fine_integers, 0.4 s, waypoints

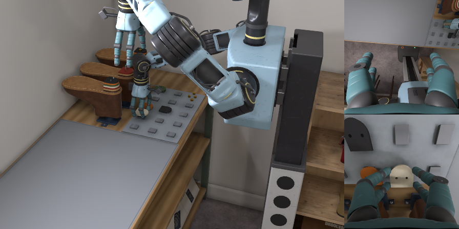R 504 -243 34, 1 0 -100, 7 100 0, 41, tips 19 -28 132, 19 29 132, -19 33 131, -19 -32 131. L 404 139 484, 0 0 -100, 0 -100 0, 112, tips 19 66 131, 19 -66 131, -19 -66 131, -19 66 131. Base. Camera -43 1357 1088, 21 -82 -54, -97 -26 2
50380,-24331,3449,1120,31344,11,4090,1867,-2845,13151,1857,2866,13155,-1857,3319,13145,-1857,-3245,13130,40377,13891,48410,-31405,-6,37,11170,1857,6610,13104,1857,-6607,13105,-1857,-6608,13104,-1857,6614,13101,0,0,0

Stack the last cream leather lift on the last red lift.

51163,-27227,12449,1117,31391,-10,2317,1867,-1852,12918,1857,1452,12851,-1857,1694,12830,-1857,-1630,12814,40323,13854,48429,-31398,-11,32,11170,1857,6610,13104,1857,-6607,13105,-1857,-6608,13104,-1857,6614,13101,3,-27,-1
